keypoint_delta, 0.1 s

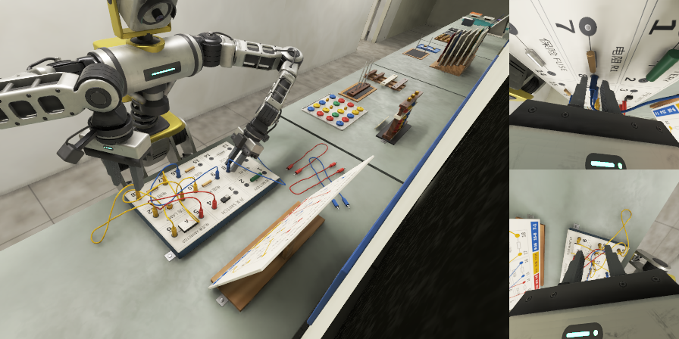R -221 425 401, 0 100 0, -98 0 21, 38. L -15 611 687, -49 82 -31, 54 0 -84, 25. Base. Camera 1470, 7 67 74, 99 -11 0

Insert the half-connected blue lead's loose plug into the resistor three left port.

R500500500 L503494502500499500500499500 B500500500
